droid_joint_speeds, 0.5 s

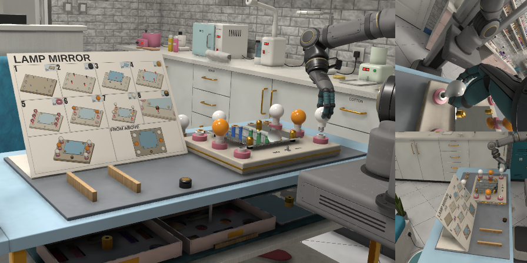R joints 69 49 71 94 -24 102 -140, 369 -100 967, 0 0 -100, -87 50 0, 37, tips 12 13 105, 21 62 106, 6 63 106. Torso joints 538. Base. Camera -549 951 1234, 80 -55 -24, -56 -83 4

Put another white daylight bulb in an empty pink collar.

[-0.01, 0.03, -0.03, 0.01, -0.02, -0.04, 0.00, 0.73, 0.000, 0.000, 0.000, 0.000, 0.000, 0.000, 0.000, 0.000, 0.000, 0.000, 0.000, 0.000, 0.000]
